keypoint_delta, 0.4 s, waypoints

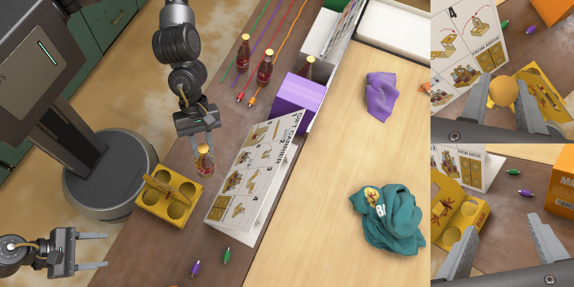R -295 848 57, 76 64 10, 14 0 -99, 58. L -35 775 301, 14 83 -53, -96 0 -26, 28. Base. Camera 1125, 0 92 38, 100 1 0

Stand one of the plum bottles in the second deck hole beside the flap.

R500499500499501501499501501 L493514391492501507441500482 B500500500
